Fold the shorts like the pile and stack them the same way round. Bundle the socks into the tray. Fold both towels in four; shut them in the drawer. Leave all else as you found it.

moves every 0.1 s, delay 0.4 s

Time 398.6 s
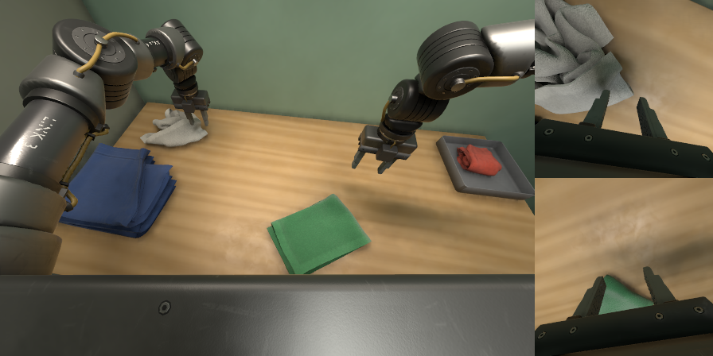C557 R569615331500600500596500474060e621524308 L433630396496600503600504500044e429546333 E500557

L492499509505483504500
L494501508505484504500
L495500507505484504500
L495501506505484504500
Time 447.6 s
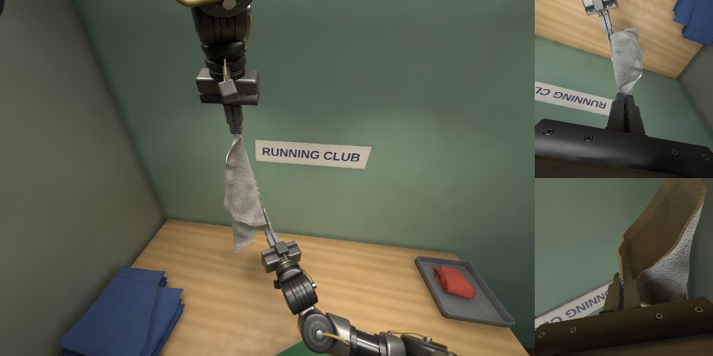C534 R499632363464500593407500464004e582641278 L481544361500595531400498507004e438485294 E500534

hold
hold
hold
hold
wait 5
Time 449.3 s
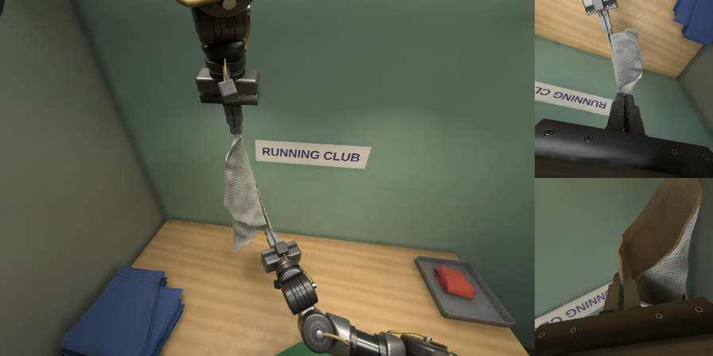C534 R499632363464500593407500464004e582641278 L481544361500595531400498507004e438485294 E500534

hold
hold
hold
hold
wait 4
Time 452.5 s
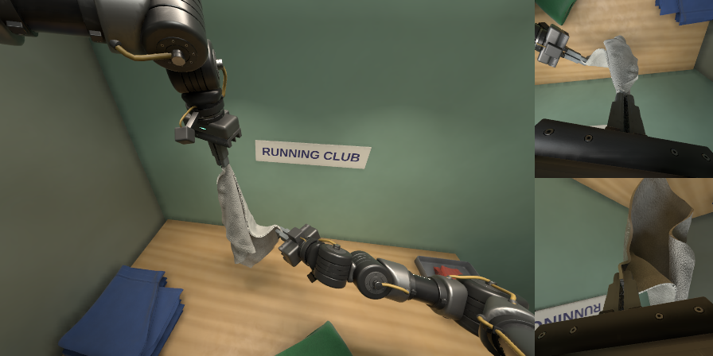C534 R509625356449542575425521437003e613606300 L470564355505597522414493550004e418491299 E500534

R509497494491492489500 L490519494498512501500
R508496494491492488500 L491519494498511501500
R509495494492493488500 L491519494498511502500
R508496493492493489500 L491519494498512502500
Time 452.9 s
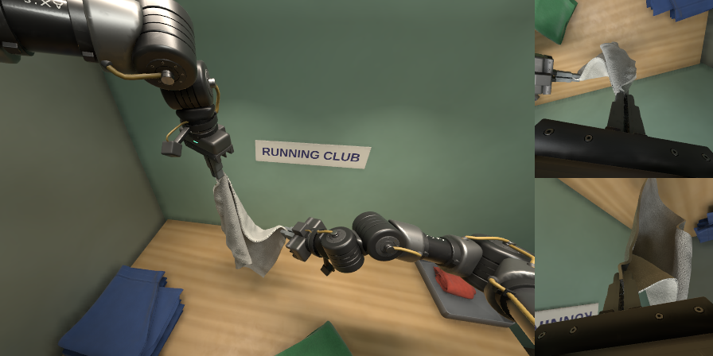C535 R513623354449557565436525428003e613588310 L466572353506598519424492564004e413494300 E500534

R508496493492493489500e493469509 L491519495498512502500e494505502
R508495493492492489500e492468508 L491519494498512502500
R509495494492492489500e493466507 L491519494498511502500
R509496494492493489500e492466507 L491518494498511502500
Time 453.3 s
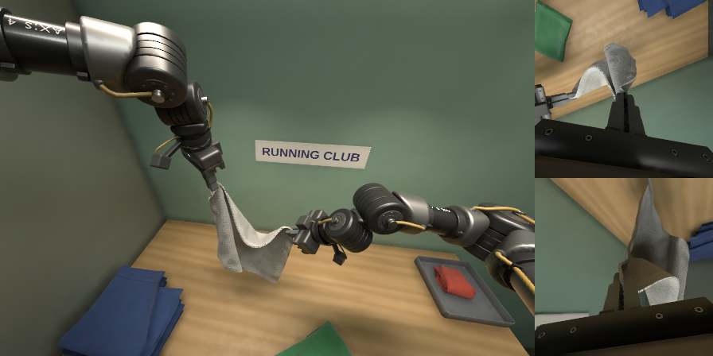C534 R517621352453571553448526419003e611574315 L463580351506599515435493576004e409498302 E500534

R509496494492493489500e489464506 L490519494498512502500
R508494494492492489500e490462504 L491518495498512502500
R508494493492492489500e488463503 L490519494498512502500
R509495493492493489500e487464502 L491519494498511502500
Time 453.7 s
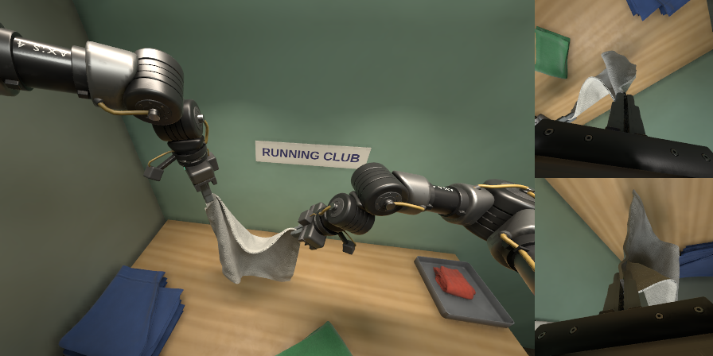C534 R520619349460582540460523411003e608561318 L459588348506599511449494585004e407500304 E500534

R509495494492493489500e485467502 L491519494498511501500
R509495494493492489500e483468501 L491519494498512501500e492513507
R508495494493492489500e482469501 L491519494498512502500e490516508
R509496494492493489500e480470500 L490520494498512502500
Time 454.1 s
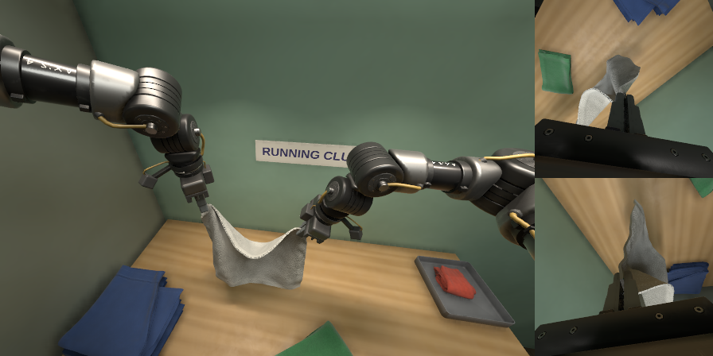C535 R524616346470591527473519406003e603546319 L455594346504600507464495593004e405503305 E500534

R509495494492493489500e478470499 L490519495498512502500
R509495494493493489500e477473499 L491519495498511502500
R509495494493493489500e478478499 L492518494498511502500e495513506
R507496495494494491500e481483500 L493515495499509501500e493515506
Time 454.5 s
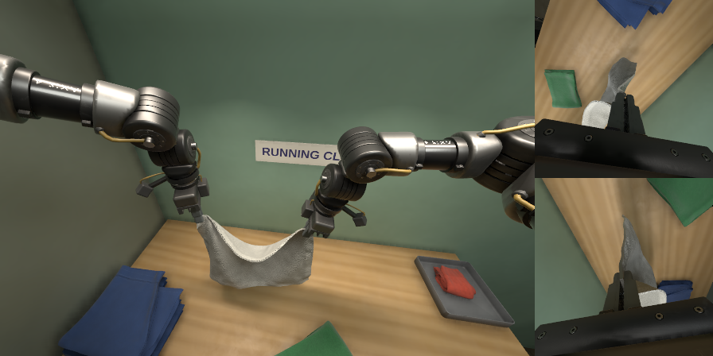C534 R527614344482597514486512402003e596534319 L452602344503600504480497598004e402508308 E500534

R505497496495495494500e485487499 L494511497499507501500e493513505
L497507498
R502500499499499498500
R501501499
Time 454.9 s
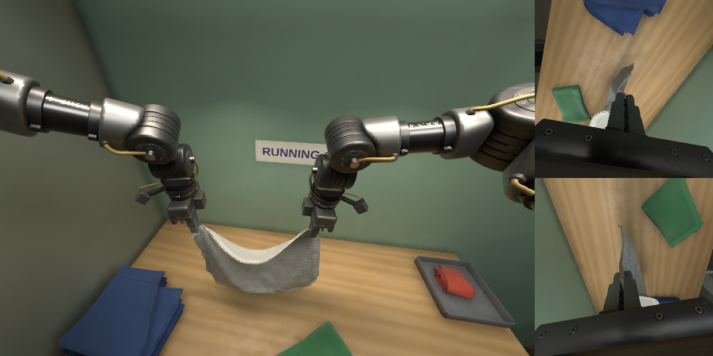C534 R531612342496600503496503400003e588525319 L448609342501600500496500600004e400513310 E500534

hold
hold
hold
hold
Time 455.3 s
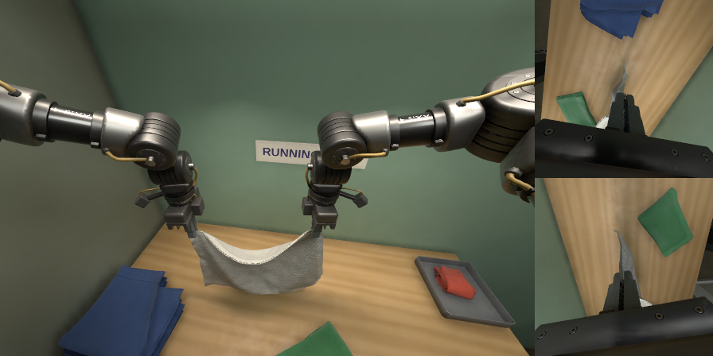C535 R532611341500600500500500400003e586523319 L447612341500600500500500600004e400515311 E500534

R499502500
hold
hold
hold
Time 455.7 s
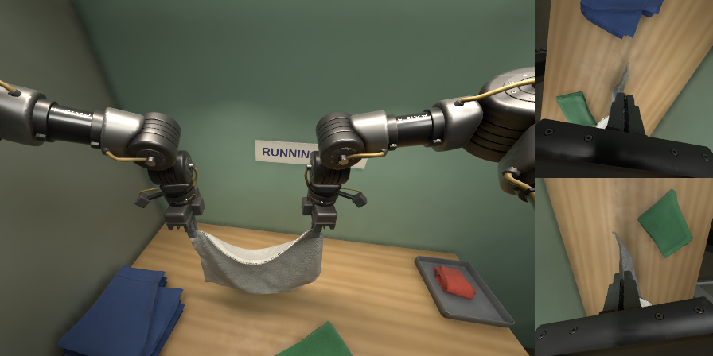C534 R532611341500600500500500400003e585523319 L447611341500600500500500600004e399515311 E500534

E500505
E500525
E500550
E500568
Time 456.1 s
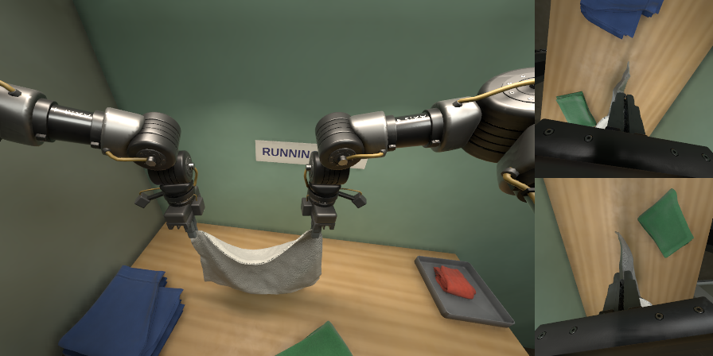C534 R532612341500600500500500400003e585523319 L447611341500600500500500600004e399515311 E500534

E500564
hold
hold
hold
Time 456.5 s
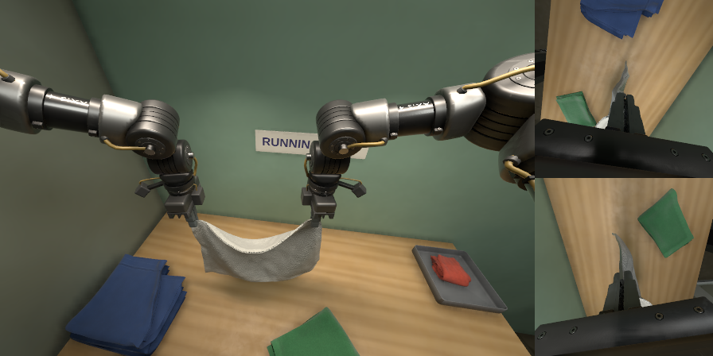C541 R532610342500600500500500400003e585521320 L447609342500600500500500600004e400513312 E500541

hold
hold
hold
hold
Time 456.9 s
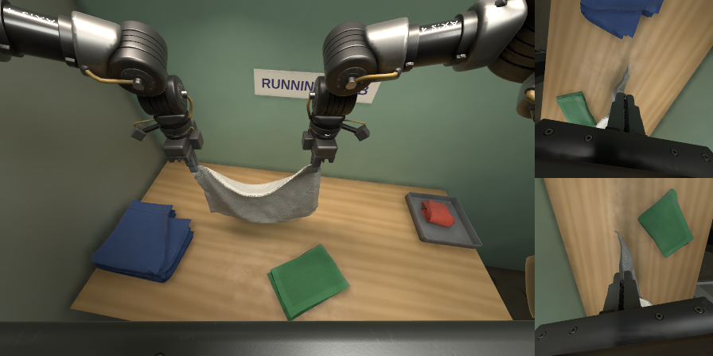C551 R532606344500600500500500400003e585517322 L447606344500600500500500600004e400509314 E500551

hold
hold
hold
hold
